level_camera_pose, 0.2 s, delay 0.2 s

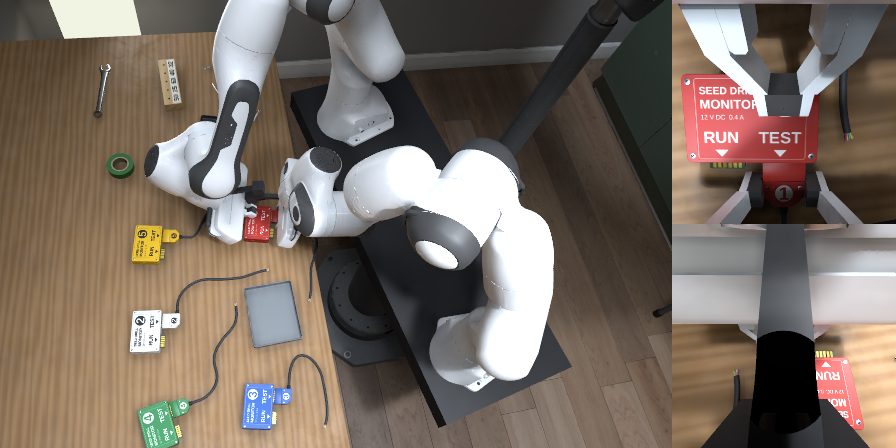R -37 1219 623, 72 69 -1, -1 0 -100, 0. L 34 1237 623, -28 96 0, 1 0 100, 31. Camera 1254, 12 89 44, 99 -14 0
R491805406572569499499500400000 L509809406472596500501500600031

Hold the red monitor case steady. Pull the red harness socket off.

R491807406572569499499500400000 L510809406472596500501500600000
